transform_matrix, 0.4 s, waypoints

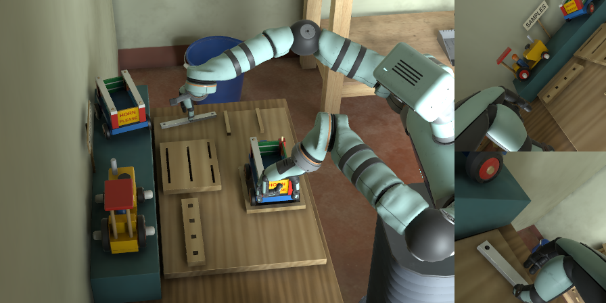R 711 -349 47, 0 0 -100, 26 -97 0, 27, tips 13 20 104, 18 59 105, 3 59 105. L 535 154 213, -1 0 -100, -100 -5 1, 40, tips 13 -3 105, 13 -75 106, 6 -37 62. Base. Camera 714 1273 1339, -5 -75 -66, -100 7 0
right matrix: 0.965 0.262 -0.004 0.711 0.262 -0.965 0.001 -0.349 -0.003 -0.002 -1.000 0.047; gripper: 0.027; thumb: 0.013 0.020 0.104; index: 0.018 0.059 0.105; middle: 0.003 0.059 0.105
left matrix: 0.046 -0.999 -0.005 0.535 -0.999 -0.046 -0.003 0.154 0.003 0.005 -1.000 0.213; gripper: 0.040; thumb: 0.013 -0.003 0.105; index: 0.013 -0.075 0.106; middle: 0.006 -0.037 0.062
base: 0.000 0.000 0.000

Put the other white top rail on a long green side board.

right matrix: 0.965 0.262 -0.003 0.711 0.262 -0.965 0.002 -0.349 -0.003 -0.003 -1.000 0.030; gripper: 0.028; thumb: 0.013 0.019 0.104; middle: 0.003 0.060 0.105
left matrix: 0.046 -0.999 -0.006 0.535 -0.999 -0.046 -0.003 0.154 0.003 0.006 -1.000 0.213; index: 0.013 -0.076 0.106
